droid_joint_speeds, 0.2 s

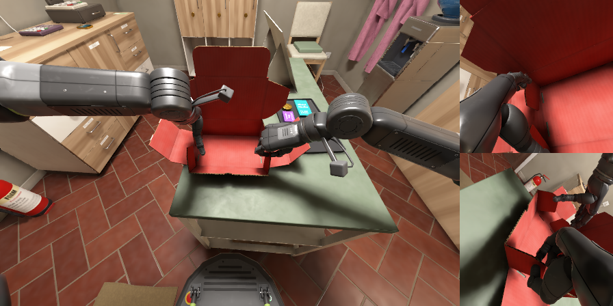R joints 93 57 -78 121 94 -53 -31, 455 -113 69, 29 6 -96, 4 100 7, 0, tips 18 36 106, 19 51 107, 6 45 67, -10 40 59, -21 39 53. L joints 123 34 -107 114 72 -76 97, 511 93 91, -5 -10 -99, -98 -21 7, 96, tips 15 26 115, 21 -120 116, 4 -121 117, -12 -121 113, -29 -117 92. Torso joints 169. Base. Head 0 41. Camera 166 -1 442, 62 0 -78, 1 -100 0

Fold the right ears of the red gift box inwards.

[0.14, -0.15, -0.16, -0.24, 0.09, -0.06, -0.09, 1.00, 0.000, 0.000, 0.000, -0.003, 0.000, -0.002, 0.000, 0.001, -0.011, 0.000, 0.000, 0.000, 0.000, 0.000, 0.000, 0.02, 0.00, 0.01, 0.00, 0.01, -0.01, -0.01, 0.00, 0.000, 0.000, 0.000, 0.000, 0.000, 0.000, 0.003, -0.005, -0.005, 0.000, 0.000, 0.000, 0.000, 0.000, 0.000, -0.005, 0.000, 0.000, 0.00, 0.00, 0.00]
